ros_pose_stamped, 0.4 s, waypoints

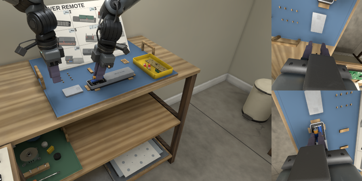R 261 73 71, 18 23 -96, 98 -2 18, 13. L 277 241 109, 0 1 -100, -100 0 0, 31. Base. Camera -412 356 530, 65 -47 -60, -56 -83 4
right_pose: {position: {x: 0.2606, y: 0.0735, z: 0.0707}, orientation: {x: -0.698, y: -0.701, z: -0.147, w: 0.018}}
right_gripper: {position: 0.0129}
left_pose: {position: {x: 0.2765, y: 0.2414, z: 0.1089}, orientation: {x: -0.708, y: 0.706, z: 0.004, w: 0.001}}
left_gripper: {position: 0.0313}
base: {forward: 0.0000, left: 0.0000, turn_left: 0.000}

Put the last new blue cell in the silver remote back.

right_pose: {position: {x: 0.2624, y: 0.0734, z: 0.0646}, orientation: {x: -0.707, y: -0.690, z: -0.153, w: 0.018}}
right_gripper: {position: 0.0094}
left_pose: {position: {x: 0.2764, y: 0.2409, z: 0.1087}, orientation: {x: -0.708, y: 0.706, z: 0.004, w: 0.001}}
